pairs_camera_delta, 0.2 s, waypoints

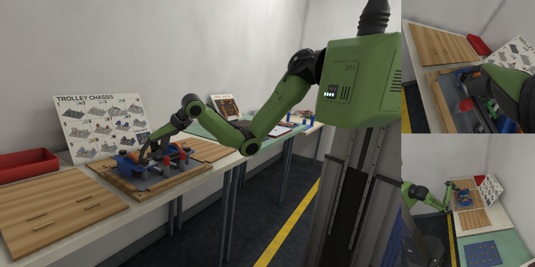R -143 92 759, -6 96 27, -100 -8 5, 0, tips 33 78 94, 33 109 121, 5 40 64, -10 37 59. Base. Camera 383, 6 -96 -26

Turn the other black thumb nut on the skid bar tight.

position x=+21 y=+0 z=+4 rotation rx=+0.3 ry=-0.2 rz=-0.1 thumb thumb_x=+0 thumb_y=+1 thumb_z=+0 index index_x=+5 index_y=+0 index_z=+0 middle middle_x=+0 middle_y=+0 middle_z=+0 ring ring_x=+0 ring_y=+0 ring_z=+0
